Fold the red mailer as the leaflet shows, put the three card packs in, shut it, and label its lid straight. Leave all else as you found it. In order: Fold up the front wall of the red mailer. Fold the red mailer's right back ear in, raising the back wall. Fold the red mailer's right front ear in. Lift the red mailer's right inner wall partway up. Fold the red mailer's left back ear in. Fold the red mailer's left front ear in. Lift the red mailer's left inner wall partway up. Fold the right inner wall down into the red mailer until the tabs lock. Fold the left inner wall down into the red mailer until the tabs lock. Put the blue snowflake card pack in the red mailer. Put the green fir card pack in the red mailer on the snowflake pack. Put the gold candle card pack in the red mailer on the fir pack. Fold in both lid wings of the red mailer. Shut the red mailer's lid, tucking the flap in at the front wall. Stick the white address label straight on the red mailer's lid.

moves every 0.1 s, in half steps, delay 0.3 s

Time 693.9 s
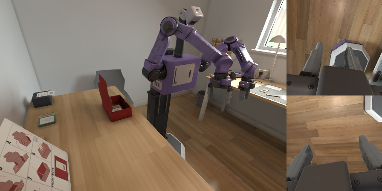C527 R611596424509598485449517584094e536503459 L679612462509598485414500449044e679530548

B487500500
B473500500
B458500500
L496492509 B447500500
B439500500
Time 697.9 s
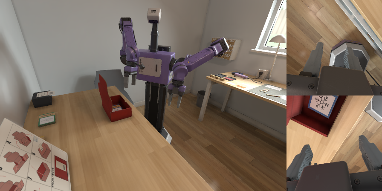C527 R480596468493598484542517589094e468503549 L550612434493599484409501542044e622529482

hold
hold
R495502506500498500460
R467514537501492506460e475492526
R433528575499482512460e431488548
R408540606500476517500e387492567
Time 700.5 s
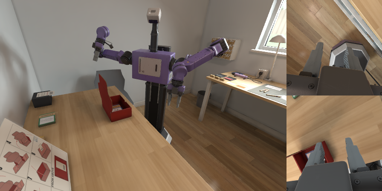C527 R410567519470591470476523594044e398566599 L549612433493598484410500543044e622530481

R443650452500486510500
R459658459500488510500
R466656459498488509500
R462634444498486509500
R453604419499482512500
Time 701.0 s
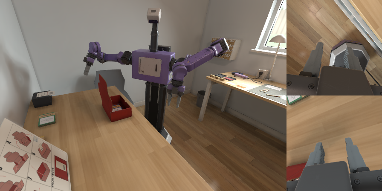C527 R390595509466588466462520590044e401579604 L549612433493598484410500543044e622530481

R438568390499478514500
R428544370500474517500
R420528357498470519500
R419520351497470520500
R419518348497470520500
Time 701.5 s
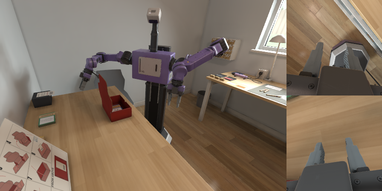C527 R383619498464586463453518586044e399575600 L549612434493598484410501543044e622530481

R420516347497470520500
R421516345497468520500
R421516345497468520500
R421516345497468520500e531542350
R425516353497472520500e537568355
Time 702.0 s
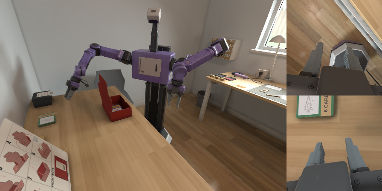C527 R366625468461581455434510574044e396554571 L549612434493598484410501543044e622530481

R448512393496480515500
R471508438
hold
hold
hold
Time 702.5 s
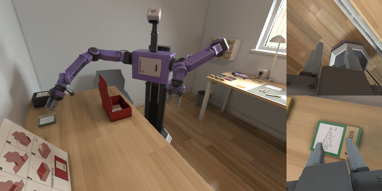C527 R351629439461576447420501560044e401561542 L549613433493598484410501543044e622530482

hold
R498524499
R497546500
R496558502
R497554500
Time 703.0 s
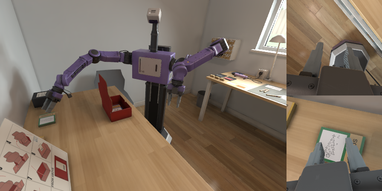C527 R350629436461574445419500558044e402563540 L549612434493598484410500543044e622530482

R497544500
R500534500
R500522500
R504510505
R516504525
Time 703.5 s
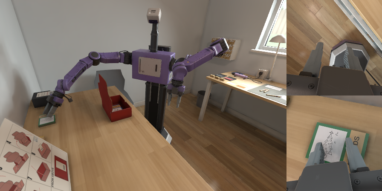C527 R349638436461574445419500558044e403567537 L549612433493598484410500543044e622530482

R534504551e475458549
R550506570e472446574
R556506582501500498500
R559506585
R560506583
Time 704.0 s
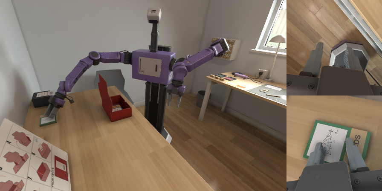C527 R351640438461574445419500558044e402566539 L550613433493598484410500543044e622530481

R560506583
R560506580
R555506577
R549506567
R535506547
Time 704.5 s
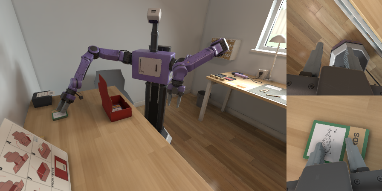C527 R361640453461574445419500558044e397558556 L550613434493598484410500543044e622530481

hold
hold
hold
hold
R500456503501500498540e500496520
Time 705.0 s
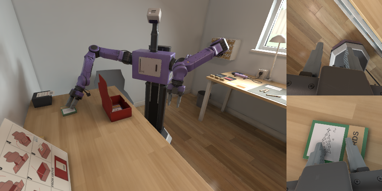C527 R371640466461574445419500558044e395559569 L550612434493598484410500543044e622530481

R500414503504496498540
R498398499517476500540
R500422497533452500517
R499456494547432501500e506474475
R496478492554420498500
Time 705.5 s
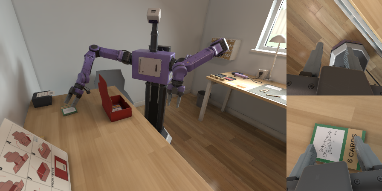C527 R371633466462575446418500557086e395558572 L549613433493599484410501543044e622530481

R499490492557414498500
R500494493555412497500
R503496492555412497500
R503496492557414498500
R503498492557414498500
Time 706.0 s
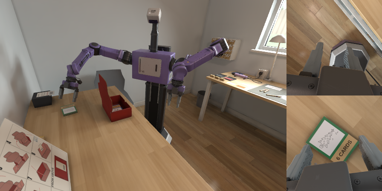C527 R370626466484591461401488512094e396553568 L549612433493598484410501543044e622530481

R503498492554418498500
R501500496538440499500
R501500498521466498500
hold
hold
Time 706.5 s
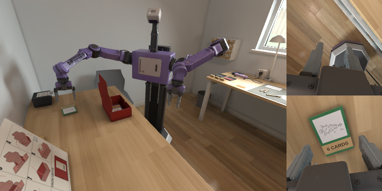C527 R370625464500600494413497452094e401554546 L549612433493598484410501543044e622530481

hold
hold
hold
R502536504492500514500e484504528
R505570506484500525500e475504546
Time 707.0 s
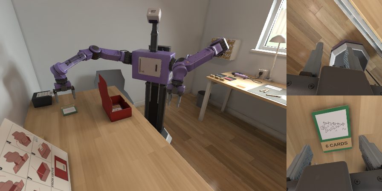C527 R370625464501600500418500443094e404555540 L549612434493598484410501543044e622530481

R507588508482498527500e475508549
R506582505484498521500e483512530
R503566502e492516511
R501552498
R494532495
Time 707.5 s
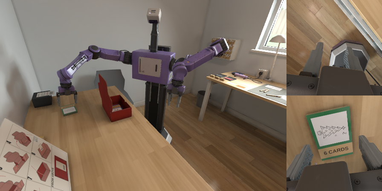C527 R370635465489599493418487444094e401556545 L549612434493598484410500543044e622530482

R488518493501500498500
R486514492511500486500
R492518494521500473500
R498516496519500472500
R501512498512500481497
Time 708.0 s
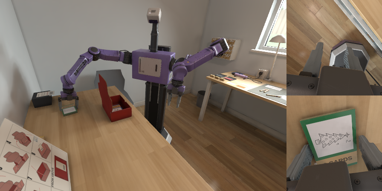C527 R370643465487599491419484444094e400559545 L549612434493598484410500543044e622530481

hold
R502500501501500498497
hold
R500498500500500500497
hold
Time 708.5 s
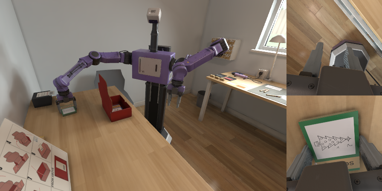C527 R369646464500600500418500443090e404566536 L549613433493598484410500543044e622530481

hold
hold
hold
hold
R502450504
R506402512
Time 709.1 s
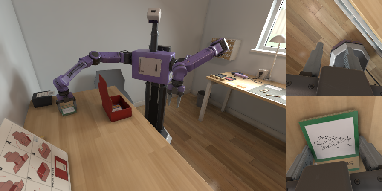C527 R369646464500600500418500443089e404566536 L549613433493598484410500543044e622530481

R517376543e475424576
R535386579500502500500e464428613
R549418615e459446650
R559446635500504500500
R565464647
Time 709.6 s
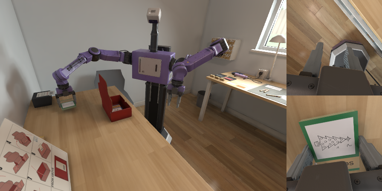C527 R370632467500600500418500443089e403559540 L549613433493599484410500543044e622530481

R571472649501504498500
R577476646
R584478641
R599482628502502497500
R614484611
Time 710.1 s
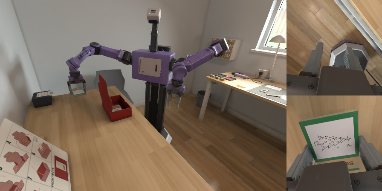C527 R381622494499600499416499445089e396553573 L549612433493599484410500543044e622530481

R626480585501502498500e521604568
R626466562
R603428540503502500500
R579392525503502500500
R566364515
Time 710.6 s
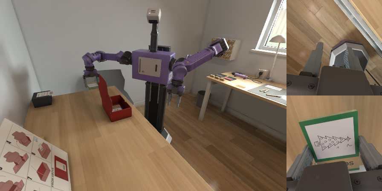C527 R402617517500600499416499446089e398574599 L549612434493598484410500543044e622530482

R571360509503502500500
R591374496
R607402478e495390441
R610460450501502498500e500392427
R603520427501504498500
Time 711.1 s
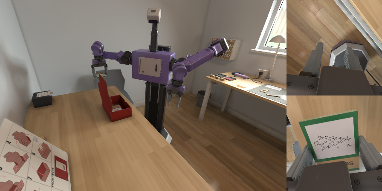C527 R418596521500600499415499447089e398570599 L549612434493598484410501543044e622530481

R581578416
R561614416
R541638429
R534642435
R538620426
